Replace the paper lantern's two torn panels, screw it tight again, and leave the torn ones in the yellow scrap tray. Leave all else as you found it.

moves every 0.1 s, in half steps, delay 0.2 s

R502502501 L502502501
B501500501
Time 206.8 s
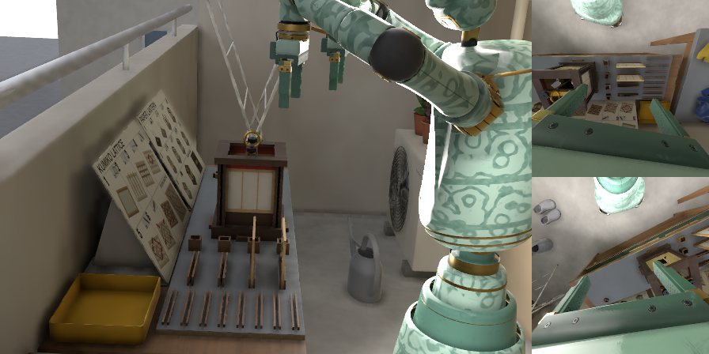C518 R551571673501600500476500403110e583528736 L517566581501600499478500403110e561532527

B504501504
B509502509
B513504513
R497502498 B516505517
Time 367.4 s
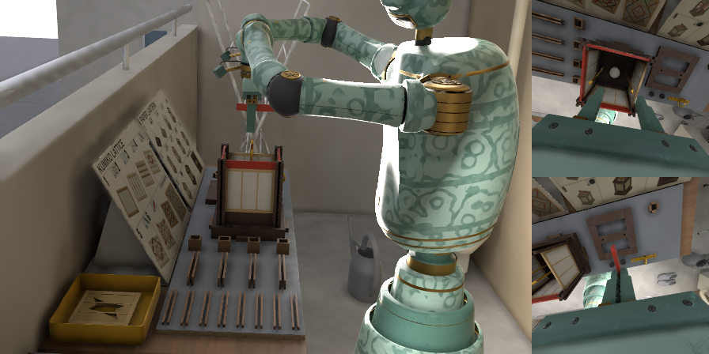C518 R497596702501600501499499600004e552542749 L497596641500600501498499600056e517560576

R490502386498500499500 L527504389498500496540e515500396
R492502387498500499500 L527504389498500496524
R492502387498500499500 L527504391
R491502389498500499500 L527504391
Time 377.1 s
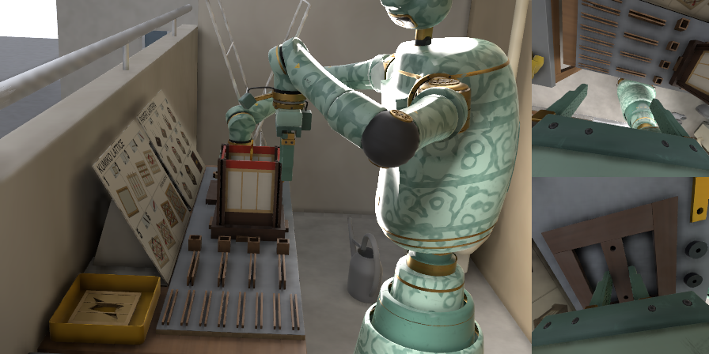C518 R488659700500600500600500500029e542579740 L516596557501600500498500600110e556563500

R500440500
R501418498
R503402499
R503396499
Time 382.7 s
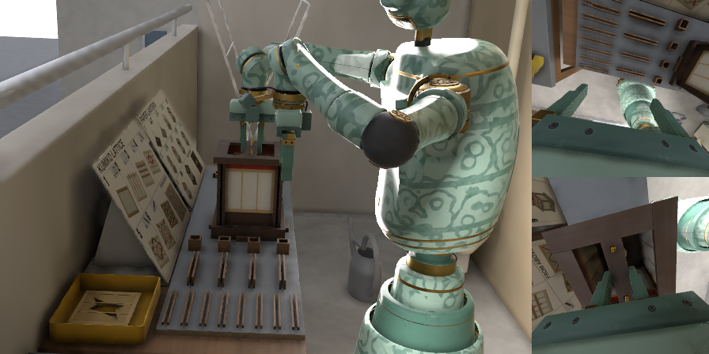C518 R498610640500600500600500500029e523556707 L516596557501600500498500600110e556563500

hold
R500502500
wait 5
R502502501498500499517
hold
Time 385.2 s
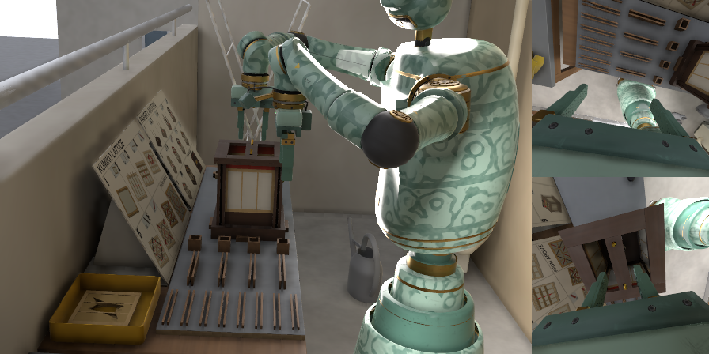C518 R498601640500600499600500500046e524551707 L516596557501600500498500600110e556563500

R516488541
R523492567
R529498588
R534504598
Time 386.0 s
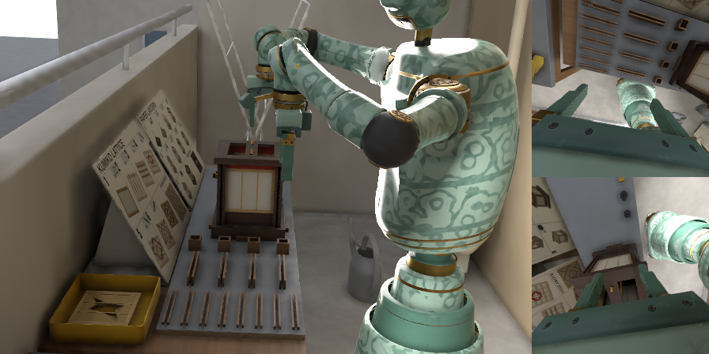C518 R506599664499600499600501500062e534550731 L516596557501600500498500600110e556563500

R524534599
R519546596
R516556594503500499500
R514558592
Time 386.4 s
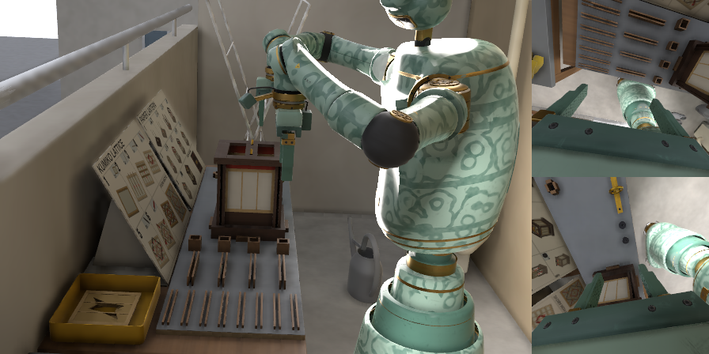C518 R513605688500600499600500500062e549553749 L516596557501600500498500600110e556563500

R512558591
R512558591
R513560590
R513562587
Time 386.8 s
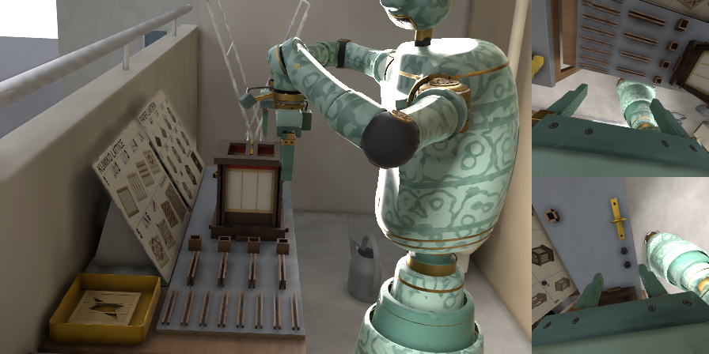C518 R516617708500600499600500500062e564559759 L516596557501600500498500600110e556563500

R511568571
R507574552
R503570528
R501560510
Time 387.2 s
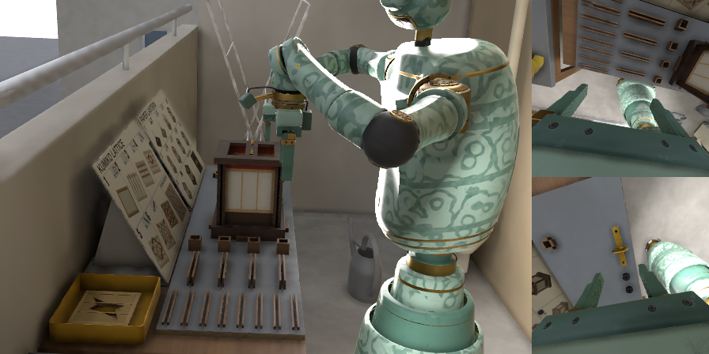C518 R518631725500600499600500500062e577564764 L517596557501600500498500600110e556563500

R502538501
R501518498
hold
hold
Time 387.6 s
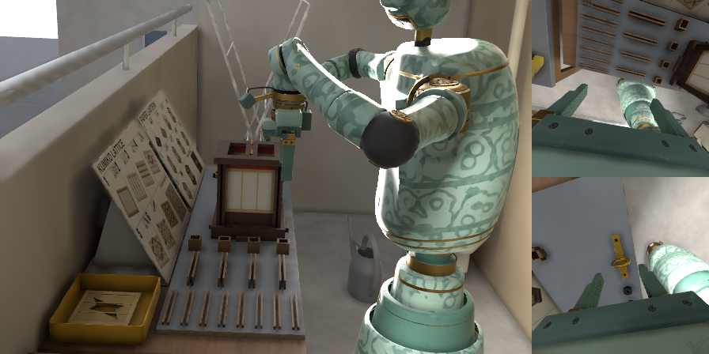C518 R519641727500600499600500500062e578567764 L516596557501600500498500600110e556563500

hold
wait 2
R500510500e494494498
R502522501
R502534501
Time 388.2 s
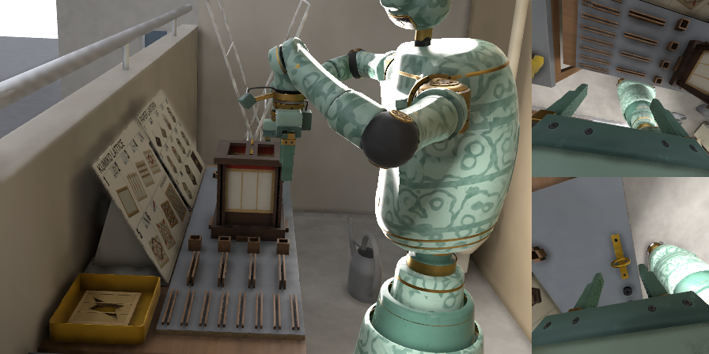C518 R519642727500600499600500500062e577567764 L516596557501600500498500600110e556563500

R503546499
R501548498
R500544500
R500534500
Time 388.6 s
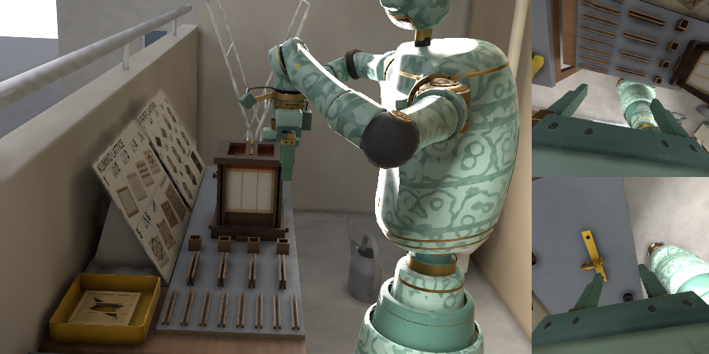C518 R519650727500600499600500500062e576568764 L516596557501600500498500600110e556563500

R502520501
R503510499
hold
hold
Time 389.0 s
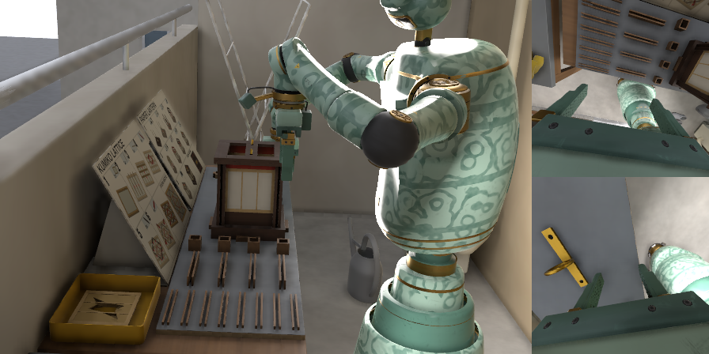C518 R519656727500600499600500500062e574570763 L516596557501600500498500600110e556563500

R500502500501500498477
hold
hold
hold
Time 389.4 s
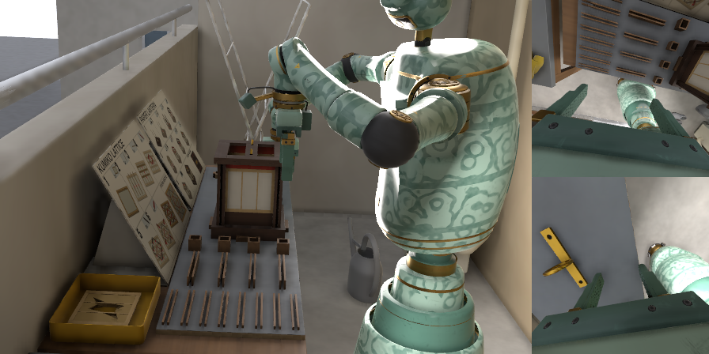C518 R519656727501600500600499500047e573570763 L516596557501600500498500600110e556563500

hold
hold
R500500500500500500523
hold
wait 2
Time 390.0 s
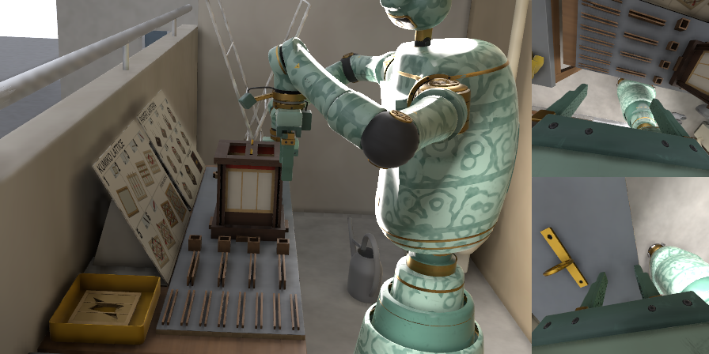C518 R519656727501600500600499500048e573570763 L516596557501600500498500600110e556563500

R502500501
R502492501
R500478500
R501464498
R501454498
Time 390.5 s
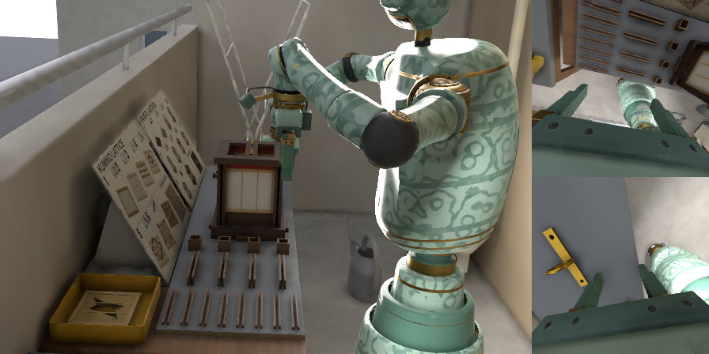C518 R519654727501600500600499500062e574570763 L516596557501600500498500600110e556563500

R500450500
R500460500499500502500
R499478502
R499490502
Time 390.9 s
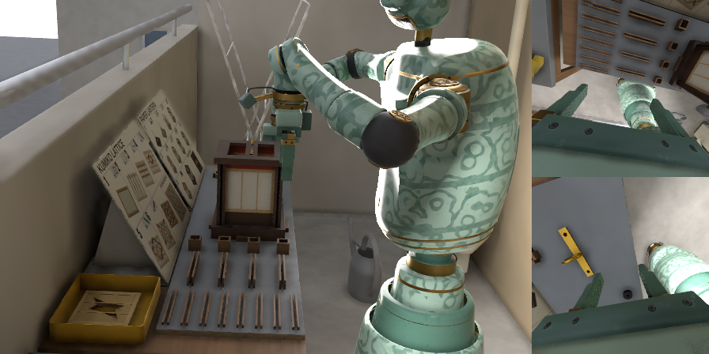C518 R519644727500600500600500500062e576567764 L516596557501600500498500600110e556563500

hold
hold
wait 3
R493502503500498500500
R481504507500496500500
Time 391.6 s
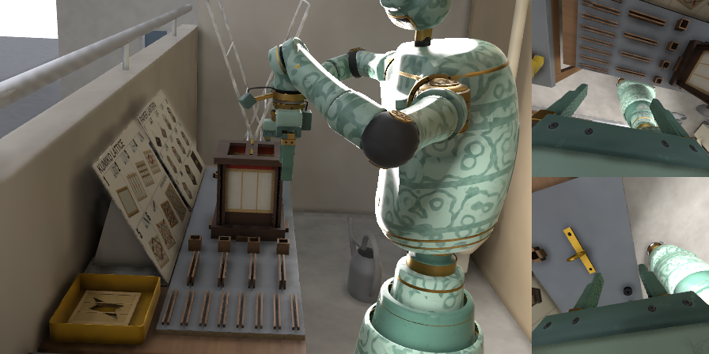C518 R519642727500600499600500500062e577567764 L516596557501600500498500600110e556563500

R465506513500494500500
R452508519500490500500
R443508522500488500500
R439508525502488501500
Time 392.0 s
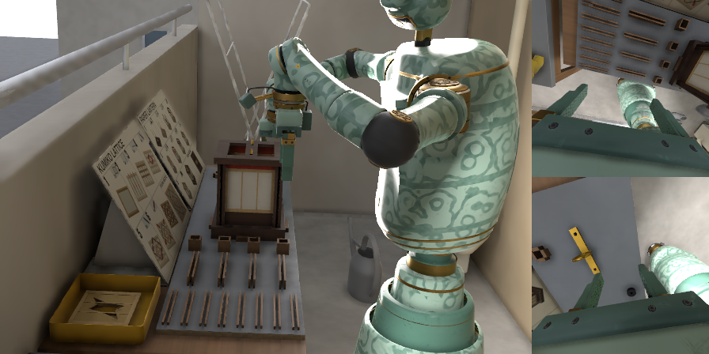C518 R514642729500600499600500502062e574567763 L516596557501600500498500600110e556563500

R444512523502490501500
R451518521502490501500e460500481
R465528513
R481538507500496500500
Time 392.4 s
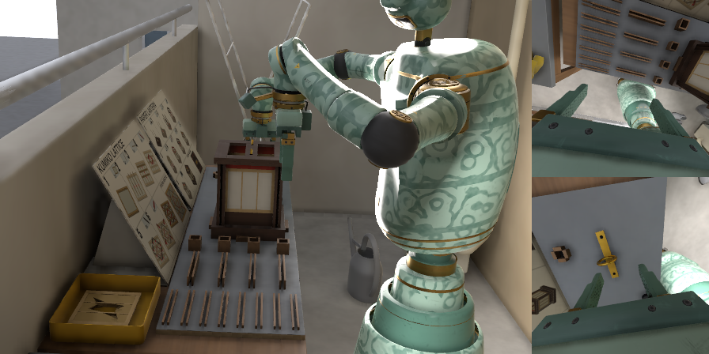C518 R502644734500600500599500511062e566568760 L516596557501600500498500600110e556563500

R493544503
R499542502
R503532499
R503520499
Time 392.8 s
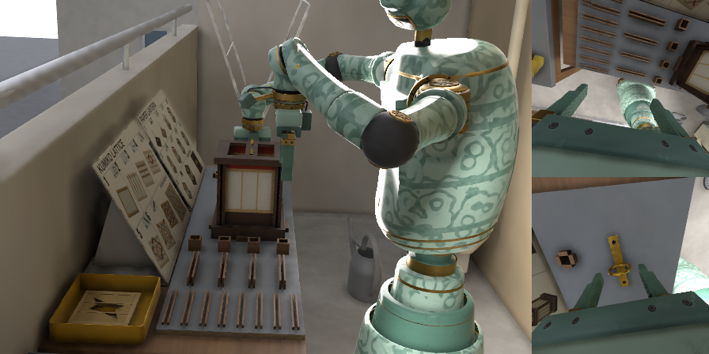C518 R497651736501600500599499515062e560570757 L516596557501600500498500600110e556563500

R500510500
hold
hold
R502502501500500500477
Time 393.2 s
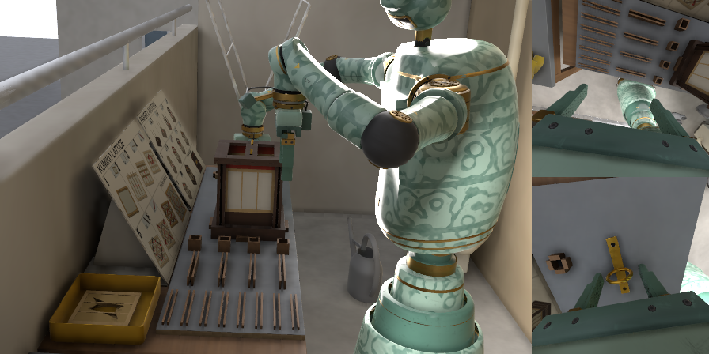C518 R497656736501600500599499515062e559572756 L516596557501600500498500600110e556563500

hold
hold
hold
hold
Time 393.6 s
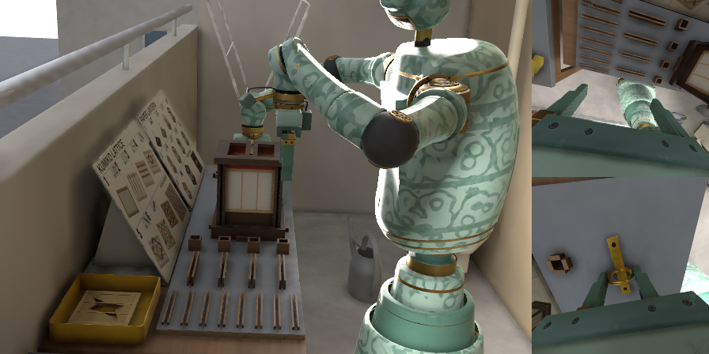C518 R497656736500600500599500515045e559572756 L516596557501600500498500600110e556563500

R500502500500500500492
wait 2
R500488500
R501468498
R502438497
R504416491500502500500
R507412474500504500500
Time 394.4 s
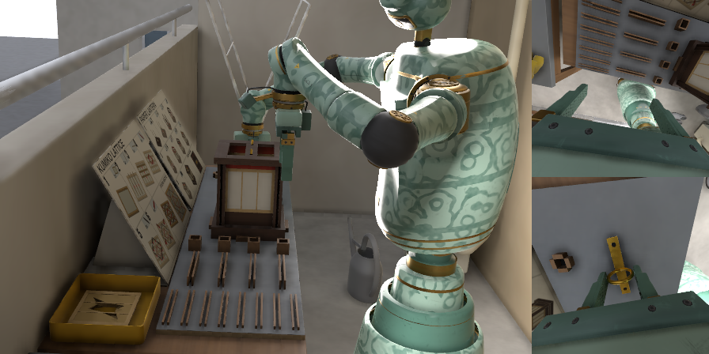C518 R497653736500600500599500515045e560571757 L516596557501600500498500600110e556563500

R512414455500504500500
R519420438500506500500
R522426426500506500500
R522428419498506499500
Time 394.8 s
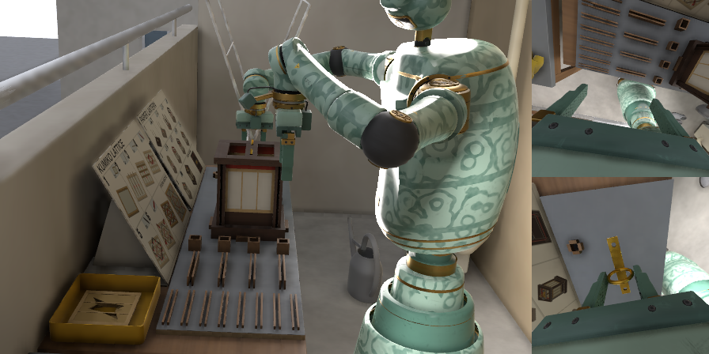C518 R498635731500600500599500513045e563564759 L516596557501600500498500600110e556563500

R522430419498506499500
R523430417500508500500e475468484
R524430418501508498500e468460477
R524428418499506497500
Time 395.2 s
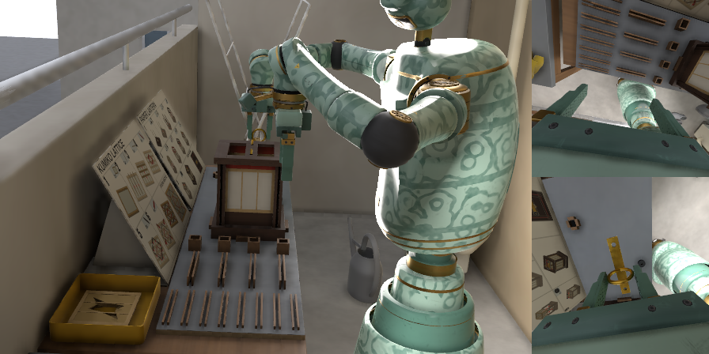C518 R502621717499600500600501508045e561559757 L516596557501600500498500600110e556563500

R522430419498506499500
R517438415498506499500
R510448411498504499500
R498468403
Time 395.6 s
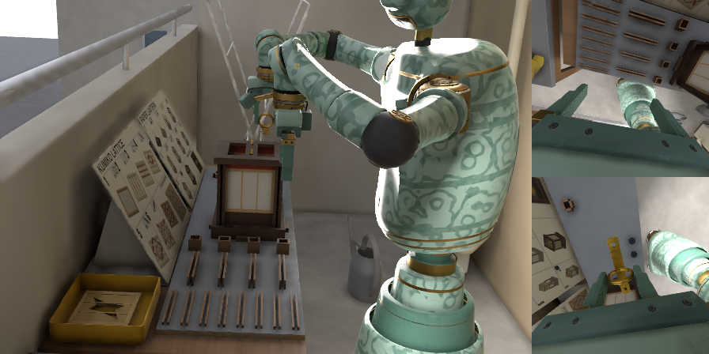C518 R507605700500600500600500503045e554552752 L516596557501600500498500600110e556563500

R487484399500502500500
R480496394
R477500392
R476502394497500501500
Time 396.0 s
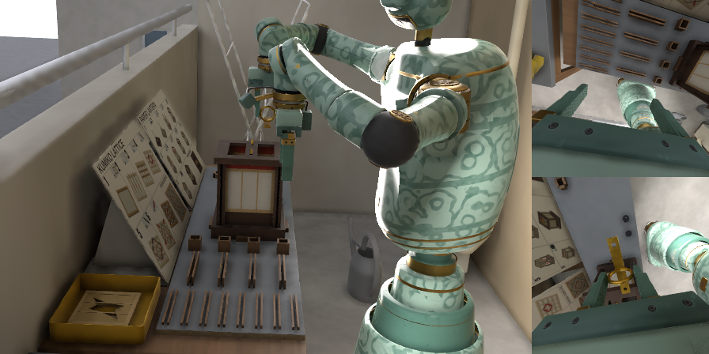C518 R507595677501600501600499500045e541547740 L516596557501600500498500600110e556563500

R477502395
R479502400
R479506410
R486512436
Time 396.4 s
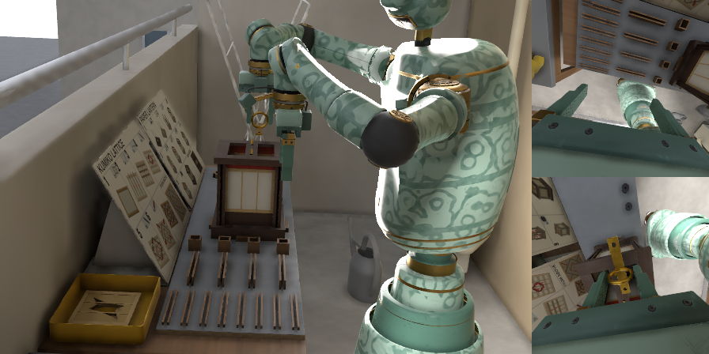C518 R501595655501600501600499499045e529546720 L516596557501600500498500600110e556563500

R492516464
R497514486
R499508497
R500504500
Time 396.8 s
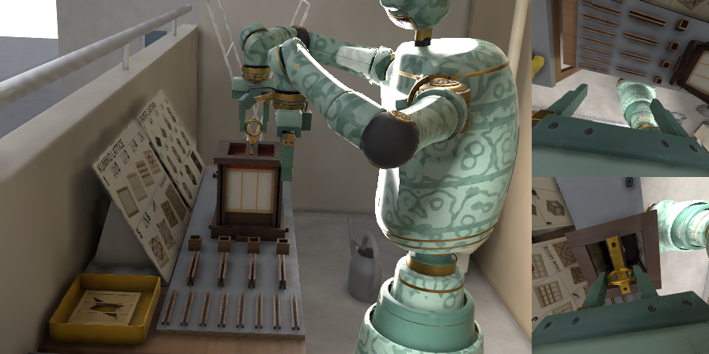C518 R498597641500600501600500499045e524547707 L516596557501600500498500600110e556563500

R500502500
hold
hold
hold
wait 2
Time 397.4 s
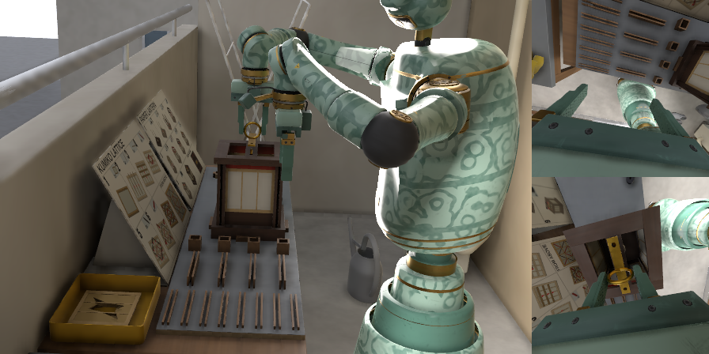C518 R498598640500600500600500499045e524548707 L516596557501600500498500600110e556563500

R501502498
R501504498
R501508498
R501510498
R501510498
R502510501
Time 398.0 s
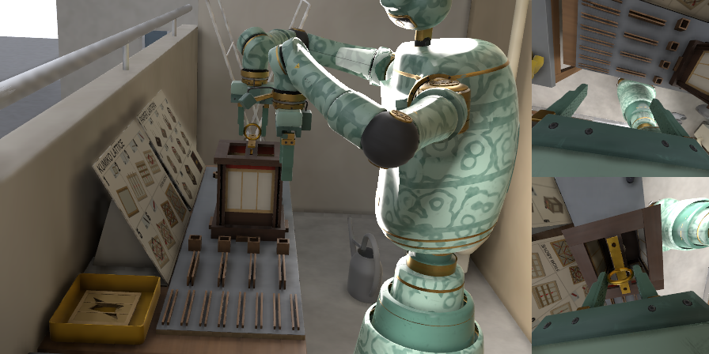C518 R498599639500600500600500499045e524549706 L516596557501600500498500600110e556563500

R502512501
R502512501
R500512500
R500512500
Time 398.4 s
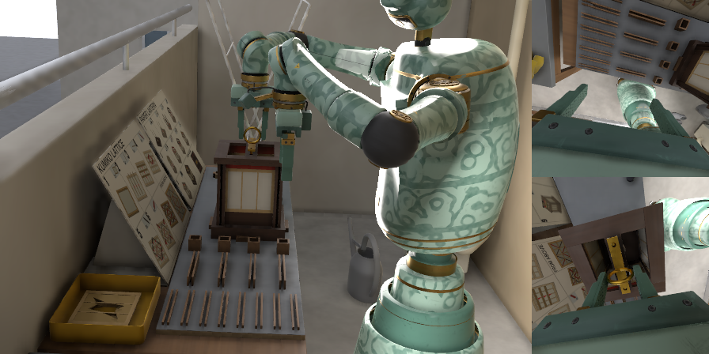C518 R498601639500600500600500499045e524550706 L516596557501600500498500600110e556563500

R502512501
R502510501
hold
R501504498
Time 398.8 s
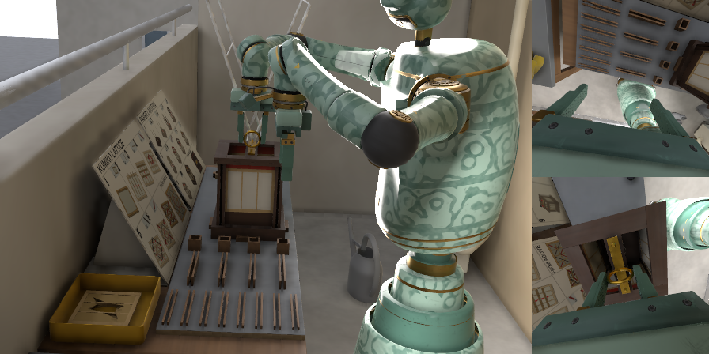C518 R498604639500600500600500499045e523551707 L516596557501600500498500600110e556563500

hold
hold
R500502500
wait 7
R500500500500500500517
R500502500
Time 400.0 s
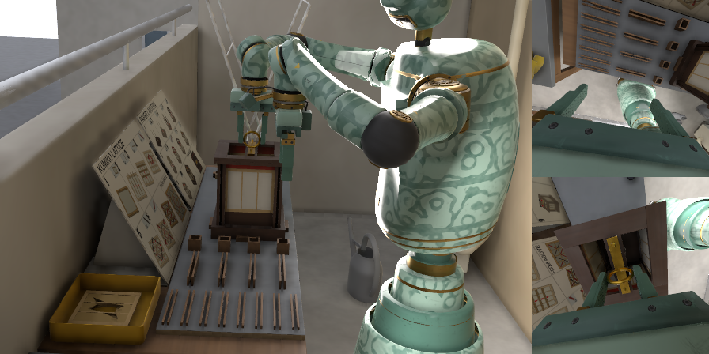C518 R498604639500600500600500499045e523552706 L516596557501600500498500600110e556563500

hold
hold
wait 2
R503488499
R503472502500498500500
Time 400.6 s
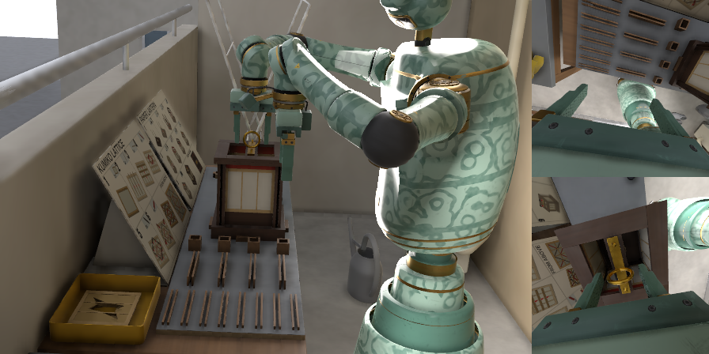C518 R498604639500600500600500499062e523552706 L516596557501600500498500600110e556563500

R508454510500494500500
R514442523500488500476
R524456547500474500500
R535478571500460500500
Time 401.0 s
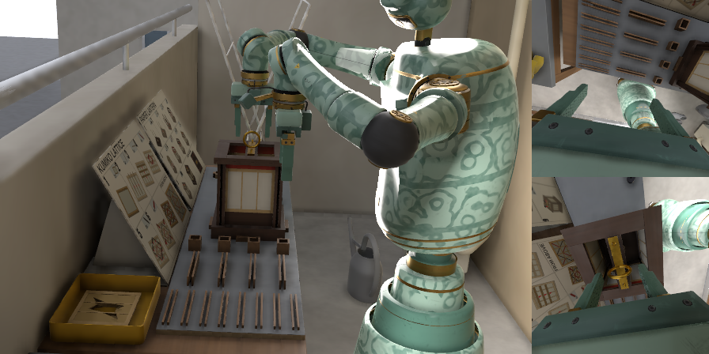C518 R498598640500600500600500501062e524548707 L516596557501600500498500600110e556563500

R544496586500452500500
R549504594502446501500
R551508597503444499500
R551510597501444498500
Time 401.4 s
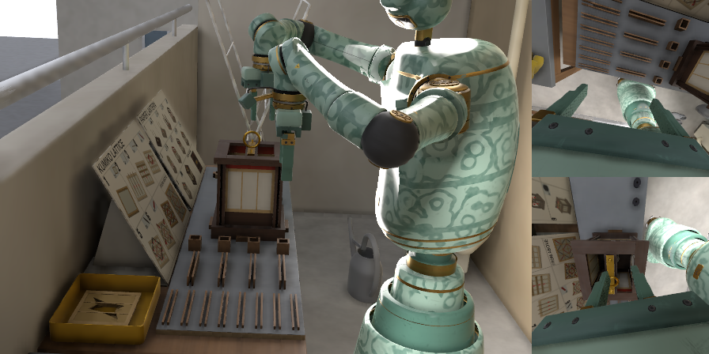C518 R505591654500600499596500528038e530543721 L516596557501600500498500600110e556563500

R549514594501444498500
R547524585503444499500
R541550565503446499500
R534574546503446499500
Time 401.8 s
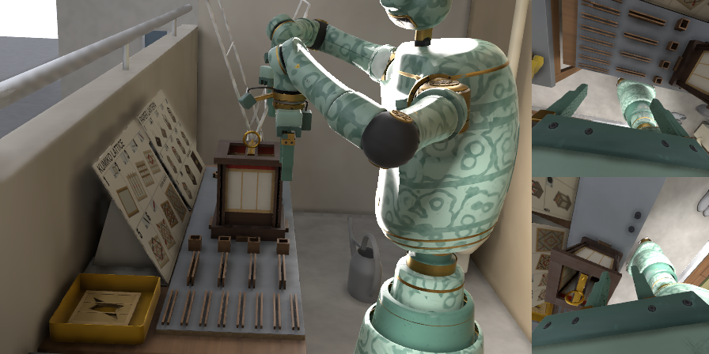C518 R516593674500600499576501564038e543544741 L516596557501600500498500600110e556563500

R529592533501446498500
R525602524501446498500
R525606521502446501500
R526604519502450501500
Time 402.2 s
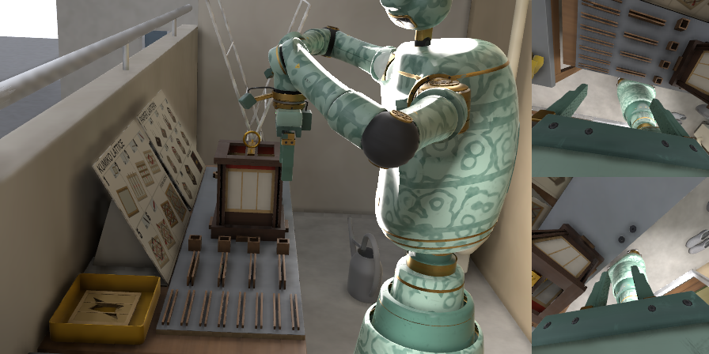C518 R524607685500600500544500590038e552551751 L516596557501600500498500600110e556563500

R521604516500458500500
R514600511500468500500
R507586507500482500500e497530498
R503566502
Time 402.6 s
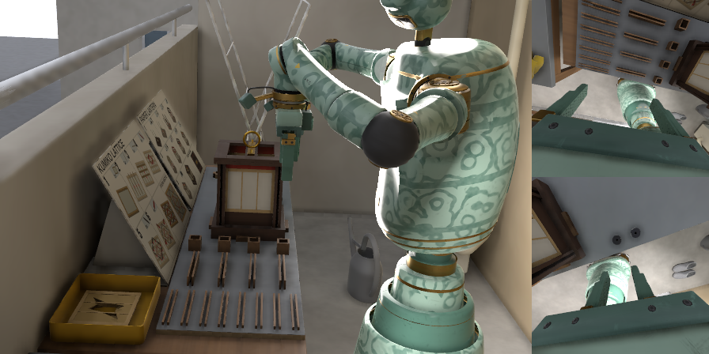C518 R529630689500600500509500600038e555561754 L516596557501600500498500600110e556563500

R502540501
R502518501
R500506500
hold
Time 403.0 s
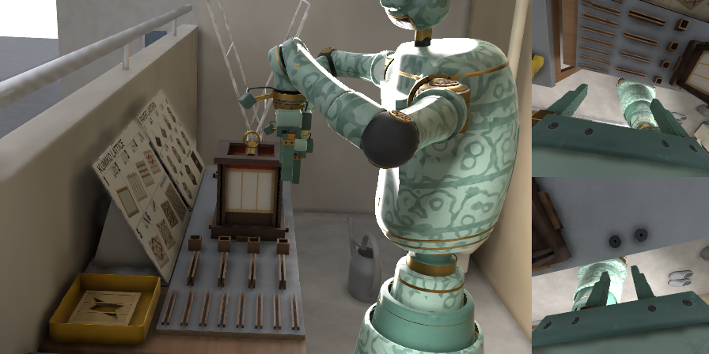C518 R530644690501600500500500600038e554567753 L516596557501600500498500600110e556563500

hold
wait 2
R496506500
R484514499
R469524499
